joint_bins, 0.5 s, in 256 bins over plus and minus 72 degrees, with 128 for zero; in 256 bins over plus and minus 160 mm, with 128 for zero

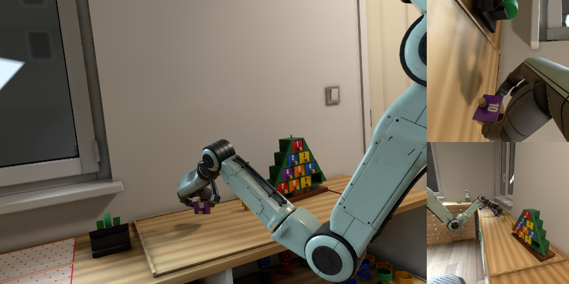R joints 32 22 108 -18 -77 -42, 579 -413 98, -12 -69 -71, 99 -17 0, 29, tips 21 23 149, 23 89 150, 8 54 76, -13 52 67. Torso joints 513. Base. Camera 372 508 391, 16 -98 -10, -98 -15 -10

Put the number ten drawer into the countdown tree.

140 121 140 142 126 114 32 130 128 128 128 128 128 128 128 128 128 128 128 128 128 128 128
